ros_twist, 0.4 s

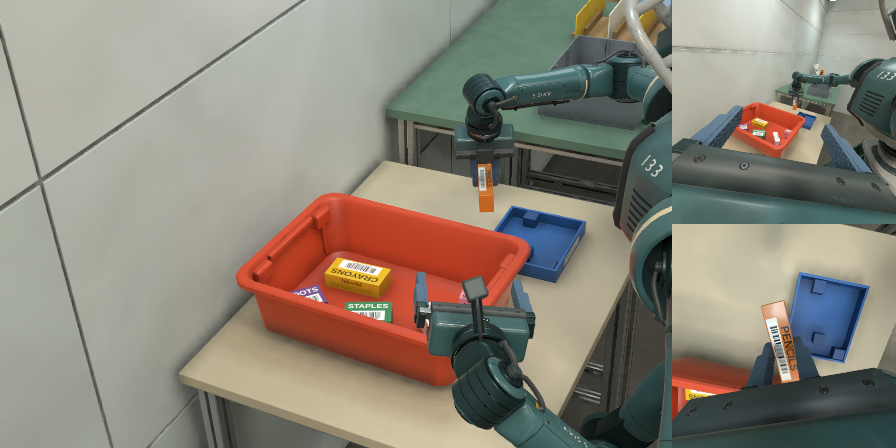R 422 -385 169, 1 -20 -98, -98 -19 3, 27. L 329 323 434, 27 -96 -7, -95 -26 -16, 110. Base. Camera 153 1324 1193, 27 -79 -54, -96 -28 -7

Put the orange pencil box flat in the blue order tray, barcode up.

right_twist: {linear: {x: -0.056, y: -0.078, z: -0.073}, angular: {x: -0.03, y: -0.01, z: -0.71}}
right_gripper: {position: 0.014}
left_twist: {linear: {x: 0.000, y: 0.000, z: 0.000}, angular: {x: 0.00, y: 0.00, z: 0.00}}
left_gripper: {position: 0.110}
cmd_vel: {linear: {x: 0.000, y: 0.000}, angular: {z: 0.000}}
